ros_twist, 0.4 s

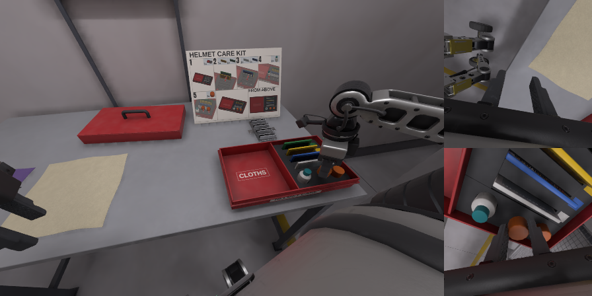R 201 -428 63, -18 -10 -98, 46 -89 0, 31. L 331 198 152, 0 0 -100, 100 0 0, 40. Base. Head -28 45. Camera 112 -39 411, 62 -34 -70, -48 -88 0

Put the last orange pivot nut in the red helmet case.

right_twist: {linear: {x: 0.001, y: 0.000, z: -0.039}, angular: {x: 0.00, y: 0.00, z: 0.00}}
right_gripper: {position: 0.041}
left_twist: {linear: {x: 0.000, y: 0.000, z: 0.000}, angular: {x: 0.00, y: 0.00, z: 0.00}}
left_gripper: {position: 0.040}
cmd_vel: {linear: {x: 0.000, y: 0.000}, angular: {z: 0.000}}
head: {pan: 0.00, tilt: 0.00}
